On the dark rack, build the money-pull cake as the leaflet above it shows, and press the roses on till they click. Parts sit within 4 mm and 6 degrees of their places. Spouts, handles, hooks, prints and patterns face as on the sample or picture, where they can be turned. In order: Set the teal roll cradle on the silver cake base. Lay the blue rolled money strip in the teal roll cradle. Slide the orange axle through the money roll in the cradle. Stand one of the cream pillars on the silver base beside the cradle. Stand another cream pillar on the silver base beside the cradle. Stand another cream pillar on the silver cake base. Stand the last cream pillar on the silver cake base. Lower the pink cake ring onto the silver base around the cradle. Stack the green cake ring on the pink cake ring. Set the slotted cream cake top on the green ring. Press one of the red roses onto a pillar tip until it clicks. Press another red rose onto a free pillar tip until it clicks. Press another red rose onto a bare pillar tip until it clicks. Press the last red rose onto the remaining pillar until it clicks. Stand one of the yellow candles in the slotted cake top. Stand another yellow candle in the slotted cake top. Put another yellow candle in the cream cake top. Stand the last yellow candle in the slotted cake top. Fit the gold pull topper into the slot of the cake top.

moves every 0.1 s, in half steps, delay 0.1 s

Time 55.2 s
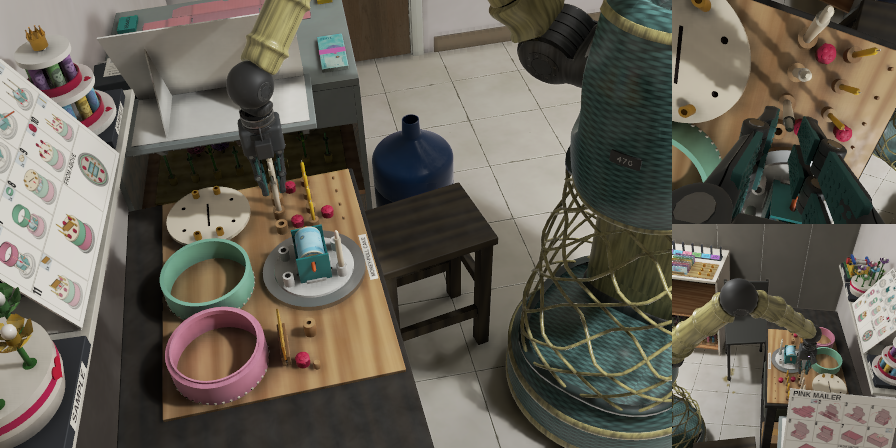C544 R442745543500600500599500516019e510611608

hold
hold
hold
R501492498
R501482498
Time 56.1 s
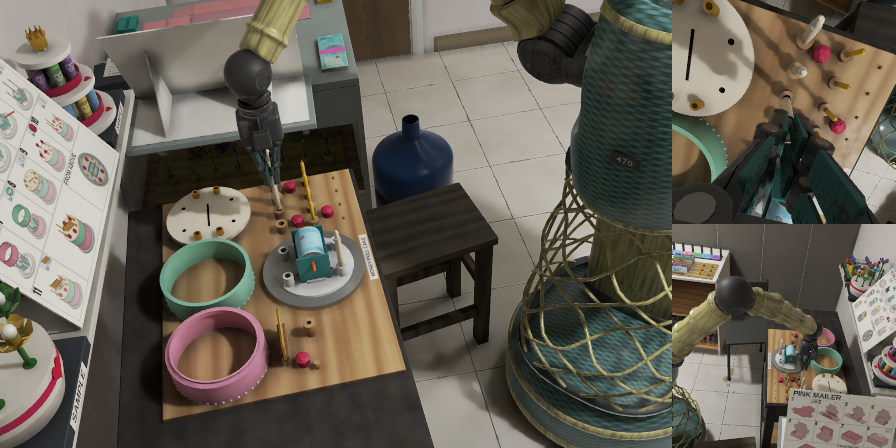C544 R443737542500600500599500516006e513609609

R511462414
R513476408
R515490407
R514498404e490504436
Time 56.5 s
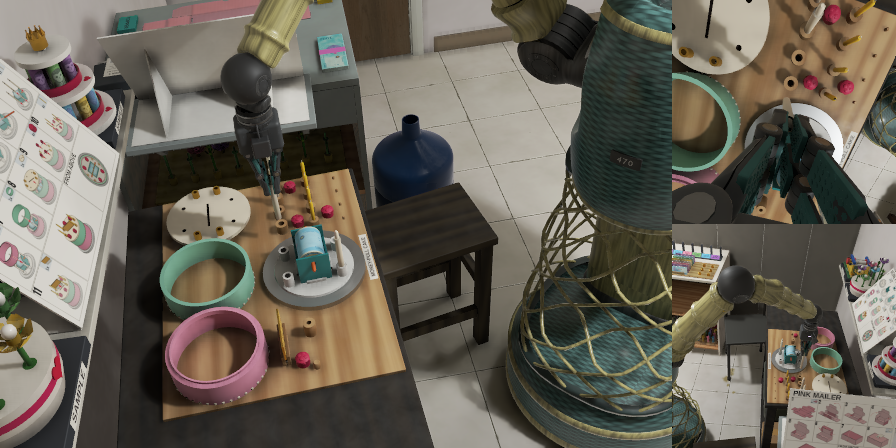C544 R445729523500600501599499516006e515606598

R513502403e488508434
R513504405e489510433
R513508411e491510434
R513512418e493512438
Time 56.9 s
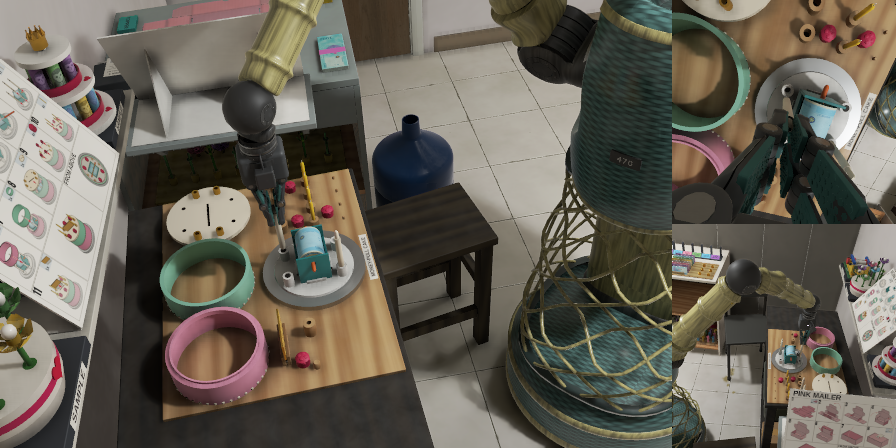C544 R448730503501600501599499516006e513608582

R510512440e495512454
R506508463e495508472
R503502484e498504490
Re498502499
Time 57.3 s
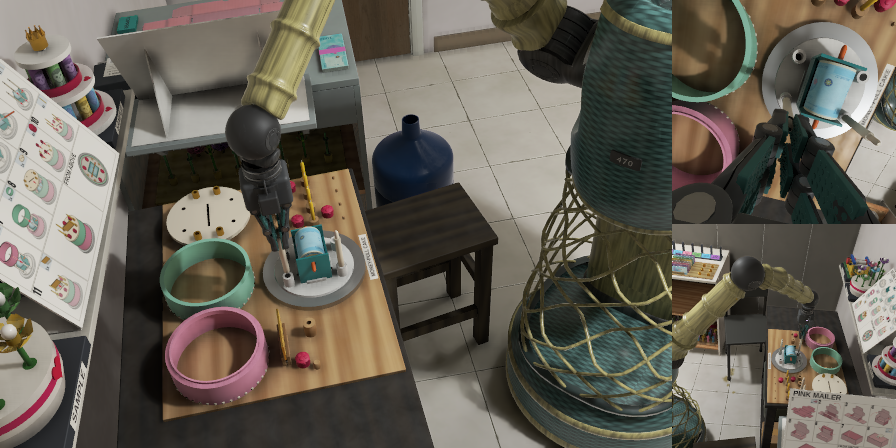C544 R449732491501600500599499516006e512610571

hold
hold
hold
R500502500
R500506500502500501500
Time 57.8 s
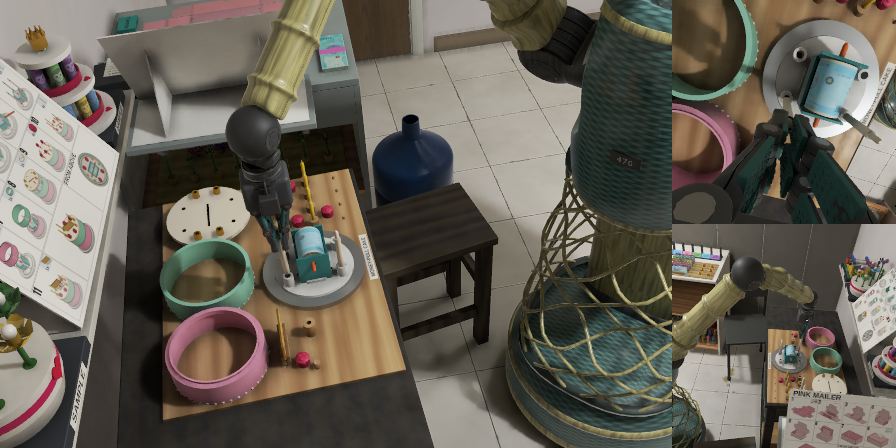C544 R449732491501600500599499516006e511610571

R502510501
R503510500
R503510500
R502510501
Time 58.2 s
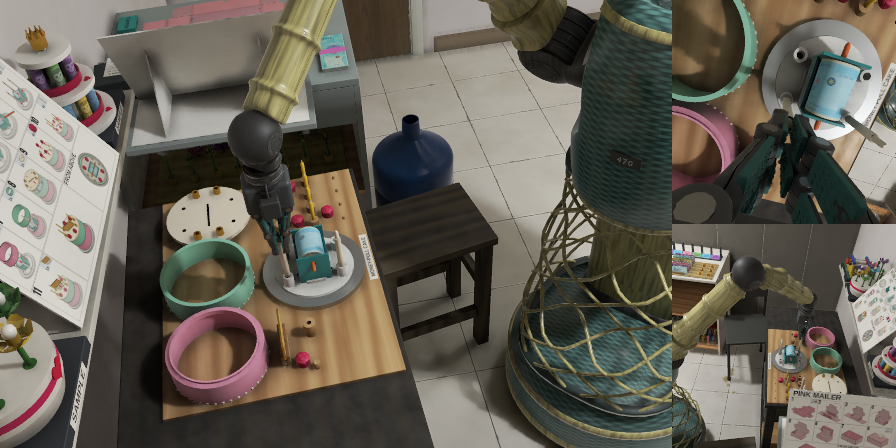C544 R450735491500600501599500516006e511610570

R500510500
R500512500
R500514500
R500514500
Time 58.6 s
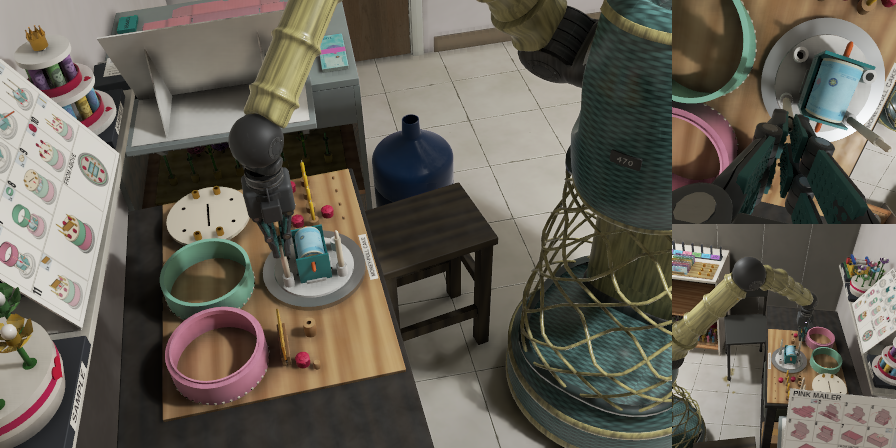C544 R450737491500600501599500516006e511611569

R500516500
R500516500
R502516501
R502516501
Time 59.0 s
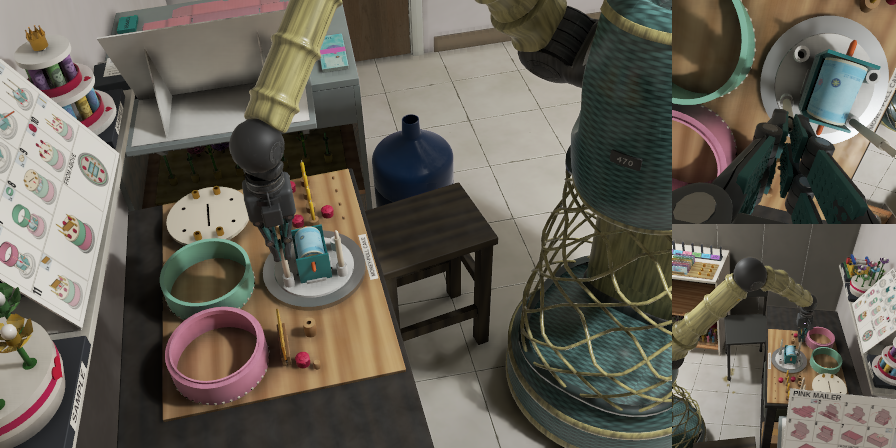C544 R449739491500600501599500516006e510612569

R502516501
R500516500
R500516500
R502522501
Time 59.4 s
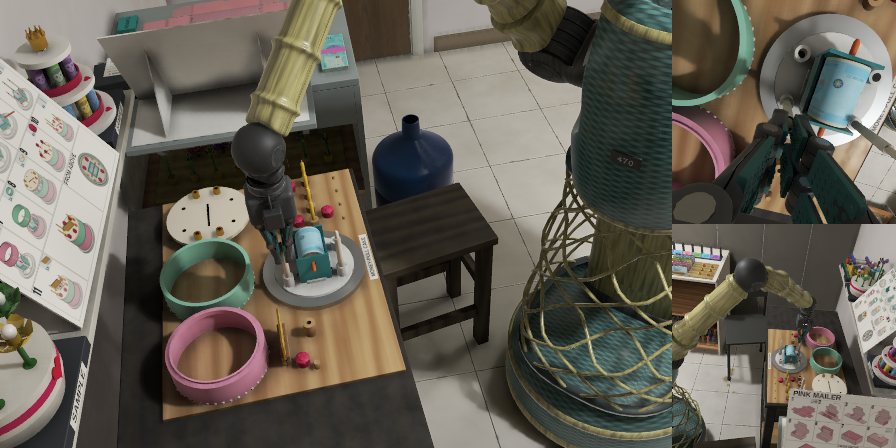C544 R450740491500600501599500516006e509613568

R498502499
hold
R500502500
hold
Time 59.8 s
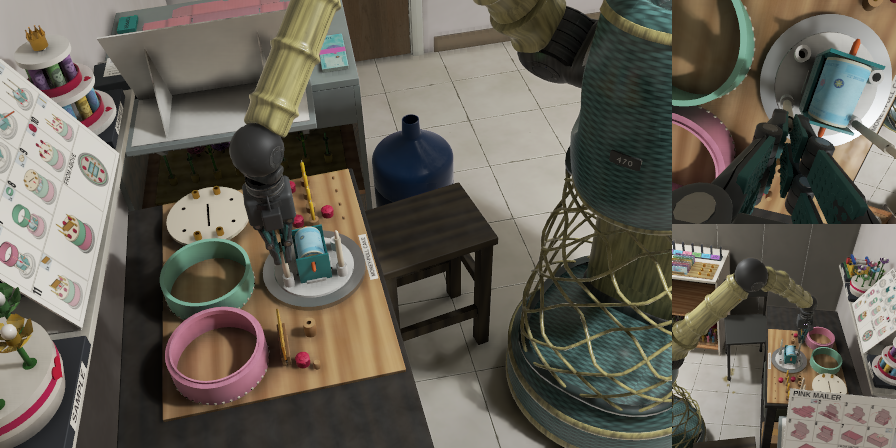C544 R449740491500600501599499516006e509613568

hold
hold
R500500500501500498516
R502498501
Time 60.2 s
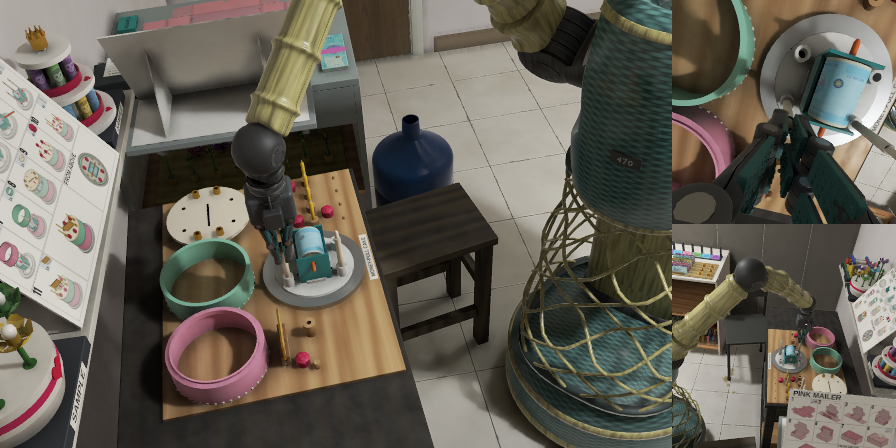C544 R449740491500600501599500516006e510612568

hold
hold
hold
hold
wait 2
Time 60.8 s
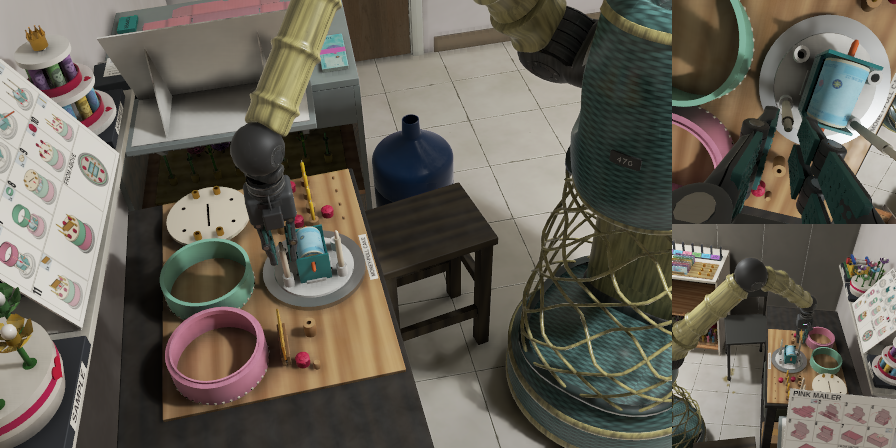C544 R450740491500600501599499516022e509612568

R501494498
R501488498
R500476500
R499468507
R495470543
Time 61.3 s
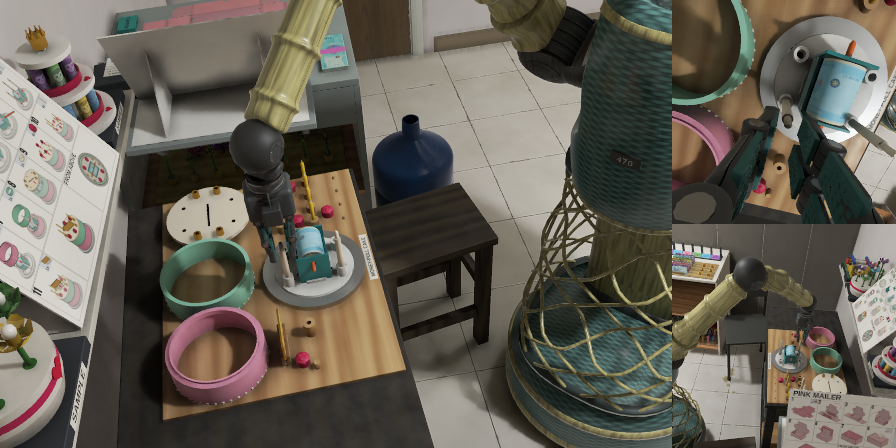C544 R449738491500600501599499516022e510612569

R489476586
R485484609
R484490610497500500500
R484496608
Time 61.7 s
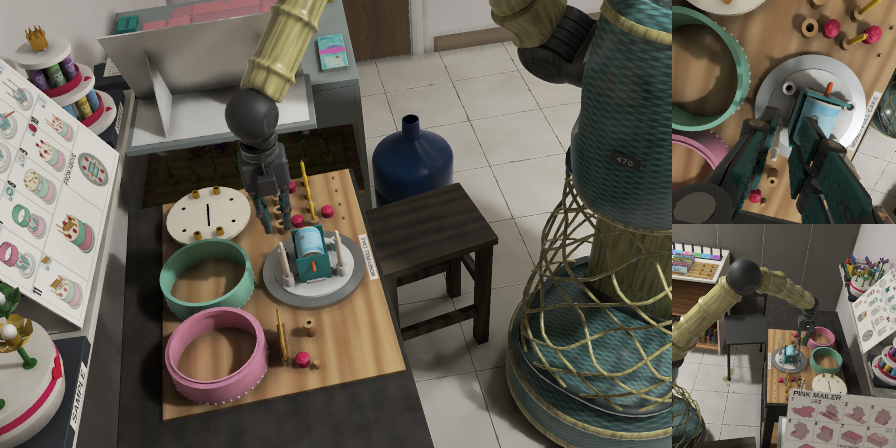C544 R447732507500600501599500516022e512608582

R487498610
R485504612
R485508609
R485518606
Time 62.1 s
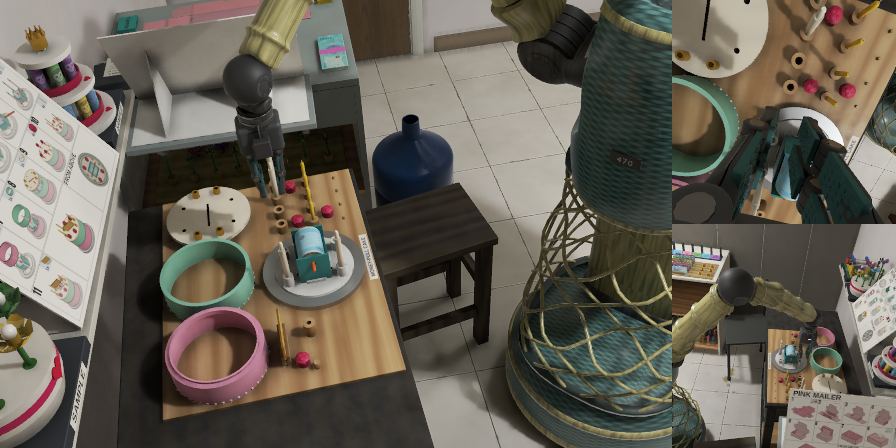C544 R444732531500600499599500516022e514607602

R487522597e503510564
R490520573e500510545
R493514544e500506524
R497508519e501502508
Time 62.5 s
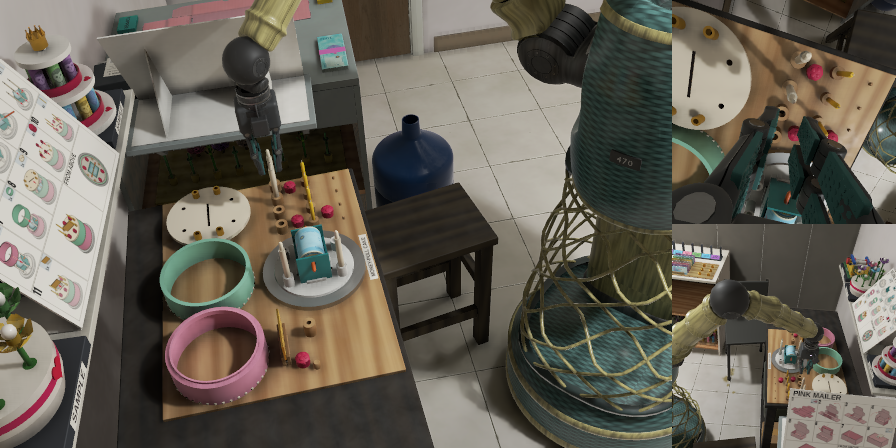C544 R441737551500600499599500516022e515609616

R500502506
hold
hold
R501512498
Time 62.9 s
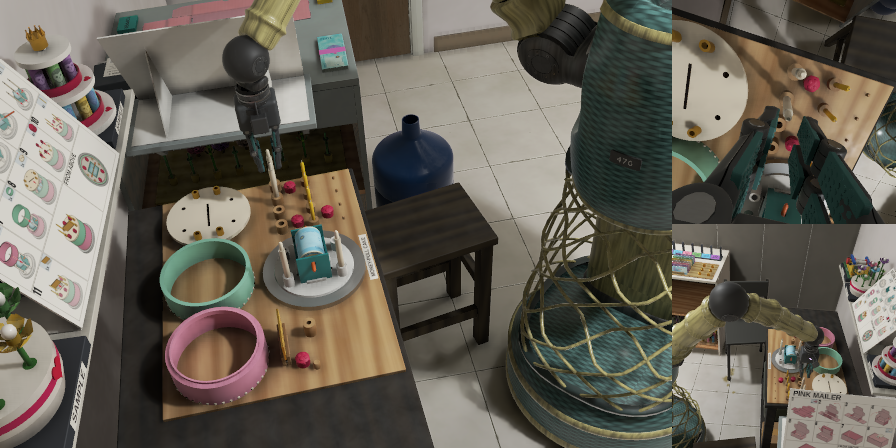C544 R440738554500600500599500516022e515610617

R501526498500502500500
R501530498
R501526498
R501514498
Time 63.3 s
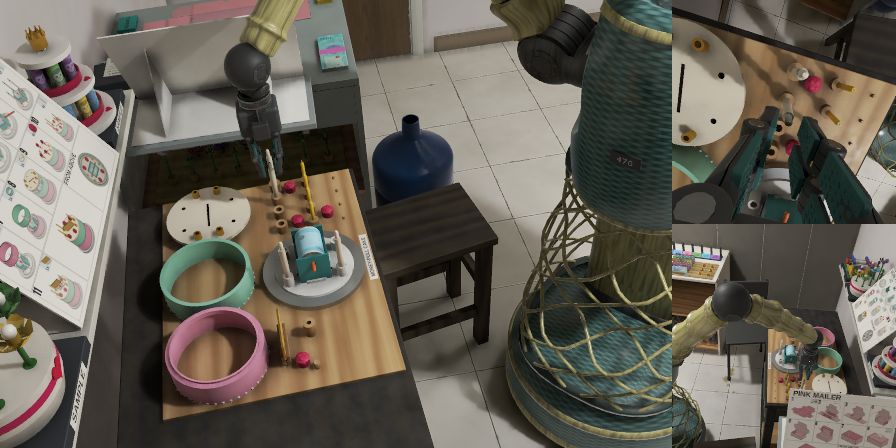C544 R441742554500600500599500515022e513611616

hold
hold
R500498500499500502478
hold
